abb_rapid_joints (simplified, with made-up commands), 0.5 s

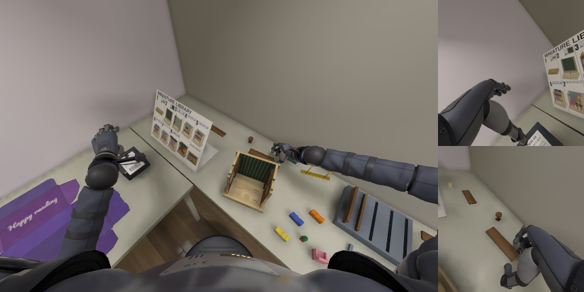R joints 63 65 -97 104 36 -28 83, 522 -261 66, 1 37 -93, 99 -10 -2, 30, tips 16 16 107, 16 78 108, 6 43 74, -10 41 66, -22 39 60. L joints -12 26 8 130 -16 -53 42, 500 397 215, 58 27 -77, -69 -32 -64, 96, tips 15 12 123, 21 -106 124, 4 -106 125, -13 -107 122, -28 -104 102. Torso joints 746. Base. Head 0 52. Camera 125 0 671, 62 0 -79, 0 -100 0
T_ROB_R: MoveAbsJ [62.8,65.2,-97.1,104.3,35.7,-28.3,83.2], v10, fine, tool0;
T_ROB_R: g_MoveTo 29.6;
T_ROB_R: Set_thumb [15.8,15.9,107.0];
T_ROB_R: Set_index [15.9,77.5,107.7];
T_ROB_R: Set_middle [6.3,43.5,74.5];
T_ROB_R: Set_ring [-9.6,40.6,66.2];
T_ROB_R: Set_little [-21.6,39.0,60.1];
T_ROB_L: MoveAbsJ [-12.4,26.3,8.1,129.9,-16.2,-53.4,42.1], v10, fine, tool0;
T_ROB_L: g_MoveTo 96.0;
T_ROB_L: Set_thumb [15.0,12.0,123.1];
T_ROB_L: Set_index [21.1,-105.7,124.2];
T_ROB_L: Set_middle [4.0,-106.2,125.3];
T_ROB_L: Set_ring [-12.6,-106.9,121.5];
T_ROB_L: Set_little [-28.2,-104.4,102.2];
Set_torso [746.1];
Set_base [0.0,0.0,0.0];
Set_head [0.1,52.0];

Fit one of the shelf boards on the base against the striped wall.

T_ROB_R: MoveAbsJ [52.0,57.6,-86.7,101.2,16.7,-42.9,112.3], v100, fine, tool0;
T_ROB_R: g_MoveTo 29.7;
T_ROB_R: Set_thumb [15.9,15.5,106.9];
T_ROB_R: Set_index [15.9,77.4,107.2];
T_ROB_R: Set_middle [6.4,43.5,74.6];
T_ROB_R: Set_ring [-9.8,40.1,65.4];
T_ROB_R: Set_little [-21.2,38.3,59.6];
T_ROB_L: MoveAbsJ [-12.4,26.3,8.1,129.8,-16.3,-53.2,42.2], v10, fine, tool0;
Set_base [0.1,0.0,0.0];
